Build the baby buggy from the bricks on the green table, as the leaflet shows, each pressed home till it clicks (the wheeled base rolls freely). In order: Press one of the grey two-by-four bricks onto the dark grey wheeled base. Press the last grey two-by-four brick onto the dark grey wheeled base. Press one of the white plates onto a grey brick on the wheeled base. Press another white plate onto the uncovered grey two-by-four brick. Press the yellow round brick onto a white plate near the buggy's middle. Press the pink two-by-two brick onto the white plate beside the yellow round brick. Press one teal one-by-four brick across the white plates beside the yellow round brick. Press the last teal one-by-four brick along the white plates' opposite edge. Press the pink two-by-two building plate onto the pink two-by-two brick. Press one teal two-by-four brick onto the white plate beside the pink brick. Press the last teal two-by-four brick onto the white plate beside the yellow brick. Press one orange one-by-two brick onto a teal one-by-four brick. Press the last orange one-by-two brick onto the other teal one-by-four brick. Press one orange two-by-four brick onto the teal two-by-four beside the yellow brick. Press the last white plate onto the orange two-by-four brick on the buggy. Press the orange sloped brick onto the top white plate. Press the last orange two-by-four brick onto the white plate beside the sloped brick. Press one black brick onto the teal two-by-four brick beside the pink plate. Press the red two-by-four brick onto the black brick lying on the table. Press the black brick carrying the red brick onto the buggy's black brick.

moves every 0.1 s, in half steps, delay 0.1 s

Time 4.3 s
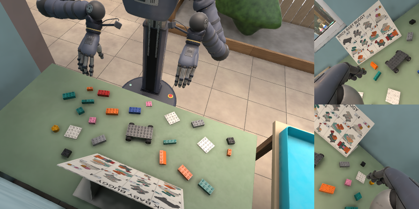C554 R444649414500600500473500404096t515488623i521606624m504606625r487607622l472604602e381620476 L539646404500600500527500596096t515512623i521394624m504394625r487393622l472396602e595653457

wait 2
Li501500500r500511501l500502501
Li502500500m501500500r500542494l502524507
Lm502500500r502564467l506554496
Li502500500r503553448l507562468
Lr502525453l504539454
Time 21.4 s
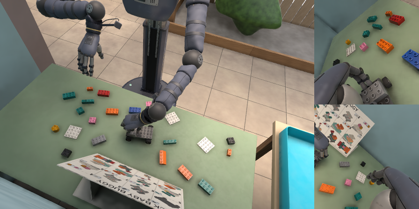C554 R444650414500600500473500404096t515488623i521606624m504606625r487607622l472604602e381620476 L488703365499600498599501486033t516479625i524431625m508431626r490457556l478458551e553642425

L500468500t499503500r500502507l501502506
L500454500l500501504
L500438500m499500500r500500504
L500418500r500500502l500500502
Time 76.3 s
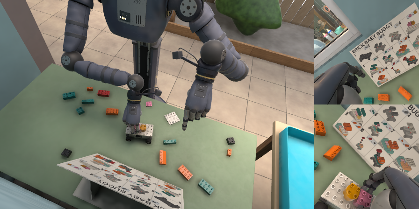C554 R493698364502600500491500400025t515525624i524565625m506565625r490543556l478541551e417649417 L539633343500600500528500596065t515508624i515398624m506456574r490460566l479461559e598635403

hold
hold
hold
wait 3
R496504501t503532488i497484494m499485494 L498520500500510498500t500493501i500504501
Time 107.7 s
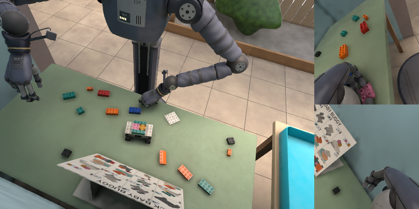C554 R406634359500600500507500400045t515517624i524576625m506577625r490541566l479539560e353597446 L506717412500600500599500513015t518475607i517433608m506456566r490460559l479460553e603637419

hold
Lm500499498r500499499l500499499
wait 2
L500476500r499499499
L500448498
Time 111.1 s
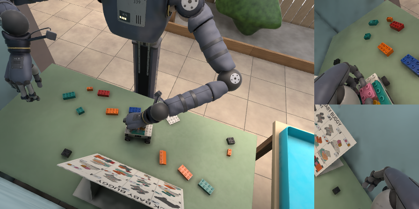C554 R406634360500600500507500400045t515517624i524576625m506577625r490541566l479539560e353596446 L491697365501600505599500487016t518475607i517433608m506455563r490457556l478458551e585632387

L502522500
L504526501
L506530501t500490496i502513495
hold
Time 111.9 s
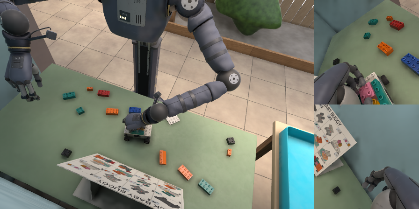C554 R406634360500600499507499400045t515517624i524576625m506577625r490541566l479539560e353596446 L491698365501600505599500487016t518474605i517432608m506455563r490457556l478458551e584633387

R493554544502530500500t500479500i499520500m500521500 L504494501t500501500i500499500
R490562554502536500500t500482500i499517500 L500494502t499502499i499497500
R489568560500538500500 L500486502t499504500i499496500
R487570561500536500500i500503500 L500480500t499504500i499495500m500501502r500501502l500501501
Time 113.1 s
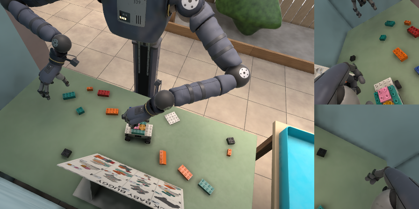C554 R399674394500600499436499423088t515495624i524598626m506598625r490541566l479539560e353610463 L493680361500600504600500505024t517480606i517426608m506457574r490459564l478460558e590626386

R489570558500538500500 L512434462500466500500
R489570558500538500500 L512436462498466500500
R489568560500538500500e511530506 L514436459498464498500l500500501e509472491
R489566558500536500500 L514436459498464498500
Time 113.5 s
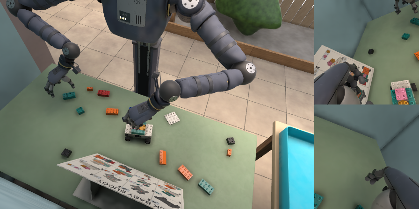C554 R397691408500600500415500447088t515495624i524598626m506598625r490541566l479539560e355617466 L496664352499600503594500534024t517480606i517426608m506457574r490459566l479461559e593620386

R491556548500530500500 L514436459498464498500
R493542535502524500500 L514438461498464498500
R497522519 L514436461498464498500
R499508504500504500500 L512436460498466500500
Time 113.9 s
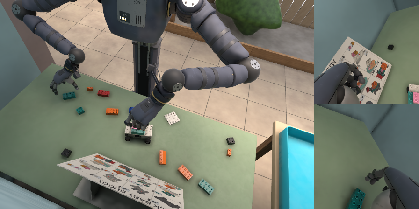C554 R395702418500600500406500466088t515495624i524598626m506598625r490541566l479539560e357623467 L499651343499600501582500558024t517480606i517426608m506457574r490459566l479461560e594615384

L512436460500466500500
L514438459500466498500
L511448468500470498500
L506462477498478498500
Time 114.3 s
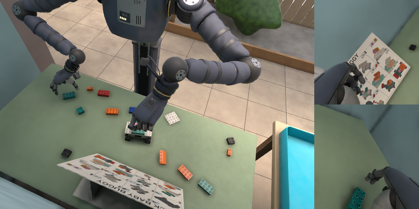C554 R395702418500600500406500466088t515495624i524598626m506598625r490541566l479539560e357623468 L502637334500600501565500576024t517480606i517426608m506457574r490459566l479461560e591611380

L504480487498488498500
hold
hold
hold
hold
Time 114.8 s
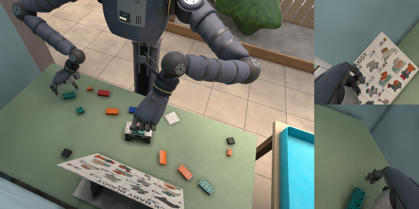C554 R395702418500600500406500466088t515495624i524598626m506598625r490541566l479539560e357623467 L502633332500600500558500581024t517480606i517426608m506457574r490459566l479461560e589610377

hold
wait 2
R498518500t500506500i500496500m500495500
R498538498502500500500
R498544498t500506500i500496500m500495500
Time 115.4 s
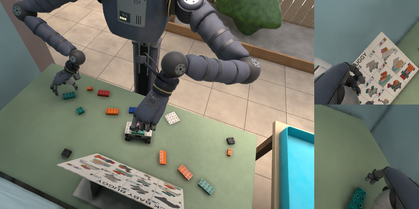C554 R395705418500600500406500466083t515498624i523596626m506596625r490541566l479539560e357624467 L502634332500600500559500581024t517480606i517426608m506457574r490459566l479461560e589610377

R500540500t500506500i500496500m500495500
R500528502t500506500i500496500m500495500
R500512500t500506500i500496500m500495500
R500504500t500505500i500496500m500495500
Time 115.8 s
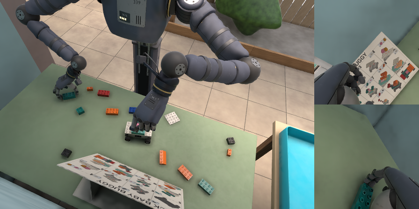C554 R394712417500600501406500466070t515505624i523591626m506590625r490541566l479539560e359627467 L502634332500600500559500581024t517480606i517426608m506457574r490459566l479461560e589610377

Rt500505500i500496500m500495500
Rt500505500i500496500m500495500
Rt500500501i500496500m500499500
Rt500499500i500496500
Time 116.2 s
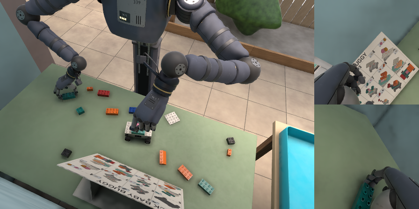C554 R394712417500600501406500466062t515509624i523586626m506585625r490541566l479539560e359628467 L502634332500600500559500581024t517480606i517426608m506457574r490459566l479461560e589610377

Ri500496500m500501500
Rt500504500i501500500m500498500
Rt501513500i500497500m500494500r500500498l500500498
Rt501521498i499493499m500491498r500500497
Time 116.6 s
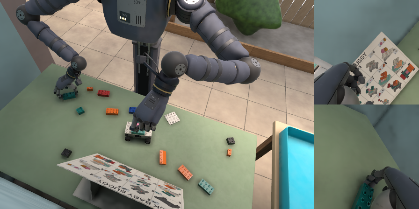C554 R394712418500600501406500466062t515508624i524584626m506585625r490541566l479539560e359628467 L502634332500600500559500581024t517480606i517426608m506457574r490459566l479461560e589610377

Rt501521497i499491499m500490498l501500497
R500494500t501521497i499489499m500488498r500500497
R500472500r500500497l501501498e493484497
R506448497500498500500l501500498
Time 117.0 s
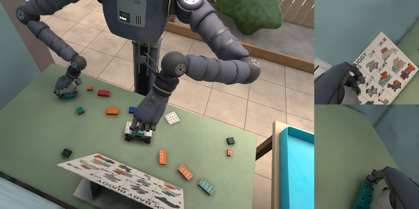C554 R394711418500600501406500466058t515511624i524584625m506584625r490541562l479539557e359627467 L502634332500600500559500581024t517480606i517426608m506457574r490459566l479461560e589610377

R533440481500486500500r500500497l500500498
R563446464500474500500
R583460450500468500500r500500497l500500498 L500500500
R591472445500466500500e531536430
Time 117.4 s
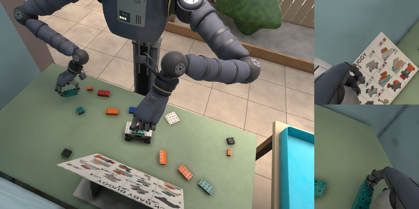C554 R403699412500600500411500454058t515511624i524584625m506584625r490540560l479540554e359626463 L502634332500600500559500581024t517480606i517426608m506457574r490459566l479461560e589610377

R593478445500466500500r500501498l500501498e538534423
R593480445500468500500e543532424
R593482447500468500500e547530428
R593480447498466500500r499501499l500501499e549524427
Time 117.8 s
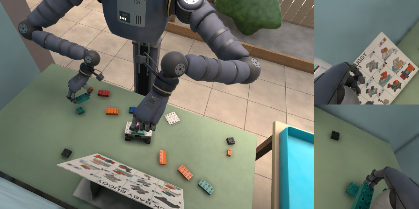C554 R423695400500600501425500434058t515511624i524584625m506584625r491541557l479541552e367634448 L502634332500600500559500581024t517480606i517426608m506457574r490459566l479461560e589610377

R593480447498466500500e551516427
R593482445500466500500e554510429
R593482445500468498500r500501499e556506432
R593480447500468498500e557502436
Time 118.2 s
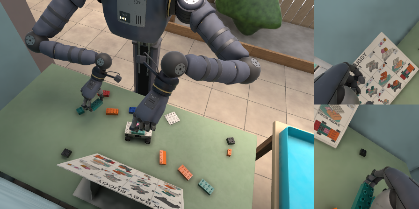C554 R443691389499600500444500417058t515511624i524584625m506584625r490542557l478541551e378638432 L502634332500600500559500581024t517480606i517426608m506457574r490459566l479461560e589610377

R593480447500468498500e559496438
R593480447500466500500e559492440
R593482445498466500500e560488444
R593486445498468498500e561486448
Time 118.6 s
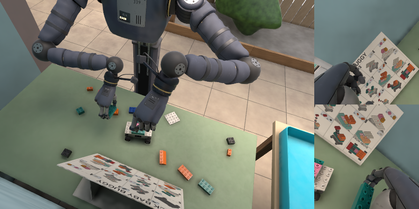C554 R461687379499600500463500407058t515511624i524584625m506584625r490543556l478541551e391637418 L502634332500600500559500581024t517480606i517426608m506457574r490459566l479461560e589610377

R589500447500468498500
R580518453500468498500
R550538472500478498500
R517548491500490500500
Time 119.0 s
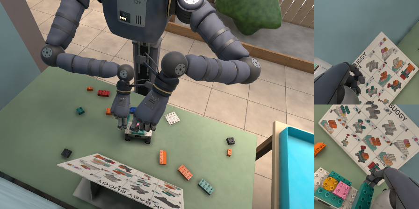C554 R482688366500600500488500401058t515511624i524584625m506584625r490543556l478541551e404635409 L502634332500600500559500581024t517480606i517426608m506457574r490459566l479461560e589610377

R500536500
hold
R498502500498500498500
hold
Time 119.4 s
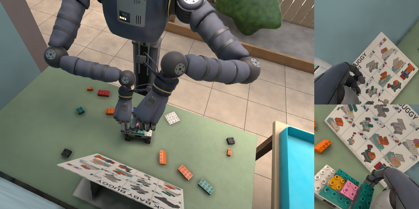C554 R482694366500600500491500400058t515511624i524584625m506584625r490543556l478541551e406637410 L502634332500600500559500581024t517480606i517426608m506457574r490459566l479461560e589610377

hold
R506506501e507496493
R512512500502498502500e513498492
R510510498 L500500500
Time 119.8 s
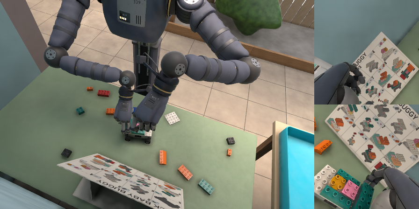C554 R483695366500600500491500400058t515511624i524584625m506584625r490543556l478541551e406637410 L502634332500600500559500581024t517480606i517426608m506457574r490459566l479461560e589610377

R502506500
R500508500
R498512500
hold
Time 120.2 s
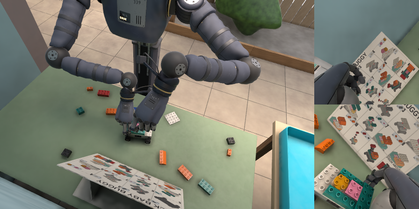C554 R484697366499600501492501400058t515511624i524584625m506584625r490543556l478541551e408638409 L502634332500600500559500581024t517480606i517426608m506457574r490459566l479461560e589610377

hold
hold
hold
hold
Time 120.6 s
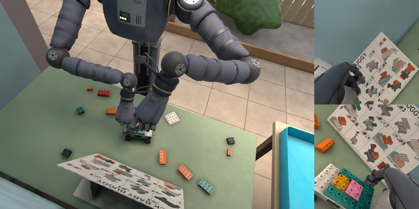C554 R484697366499600500492500400058t515511624i524584625m506584625r490543556l478541551e408638410 L502634332500600500559500581024t517480606i517426608m506457574r490459566l479461560e589610377

R498506500t500525496i499487499m500486497
R498508500t502539491i499480498m500480495
Rt502543488i499478497m500478494
R498510502t502544487i498477496m499477494
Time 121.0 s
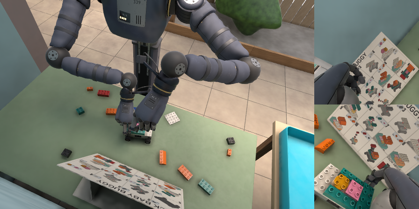C554 R484697366500600500492500400058t515511624i524583625m506583625r490543556l478541551e408638410 L502634332500600500559500581024t517480606i517426608m506457574r490459566l479461560e589610377

R498514502
R498518500
R498520500
R496522503
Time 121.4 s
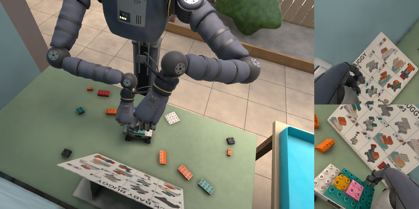C554 R484698365500600500492500400057t514511624i523583625m506583624r490543556l478541551e408638410 L502633332500600499559500581024t517480606i517426608m506457574r490459566l479461560e589610377

R496526503
R494528503t504544487i499478497m500478495
R496524503
hold
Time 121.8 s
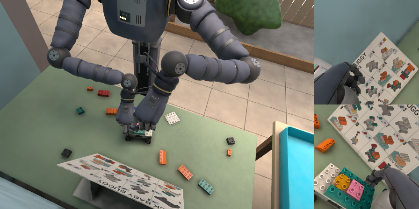C554 R484698365500600500492500400057t514511624i523583625m506583624r490543556l478541551e408639410 L502634332500600499559500581024t517480606i517426608m506457574r490459566l479461560e589610377

hold
hold
hold
hold
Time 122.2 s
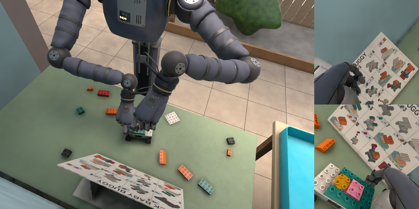C554 R485698365500600500492500400057t515511624i523583625m506583624r490543556l478541551e408639410 L502633333500600499559500581024t517480606i517426608m506457574r490459566l479461560e589610377

Lt500500501i500499502m500500501
Lt501505509i500492510m499499512
Lt501515516i501480516m498487534
Lt500525516i503473514m499456548
Lt499525508i506478506m501442538
Lt500518501i506489500m502450517
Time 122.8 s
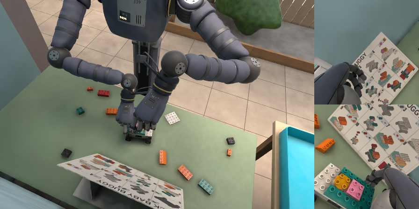C554 R485698365500600500492500400057t515511624i523583625m506583624r490543556l478541551e408639410 L502633333500600499559500581042t518489619i517411622m505453597r490459566l479461560e589610377

Lt498509499m502473502
Li502497499
hold
hold
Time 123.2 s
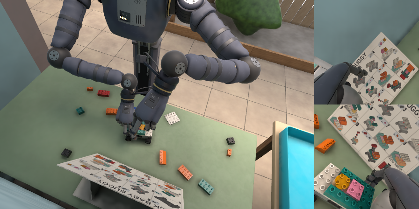C554 R485698365500600500492500400057t515511624i523583625m506583624r490543556l478541551e408639410 L502633333500600499559500581096t516512623i523398626m507395625r490459566l479461560e589610377

hold
R494510503t503534493i499483498m500483497 L517518489502490500500t500496501i501504500m500505500
R494498503t501512499i500494500m500494499 L534534483502480500500t500495501i500505500
R498496502t500499500i500501500m500501500 L551550476500470500500t500494501i500504500m500505500
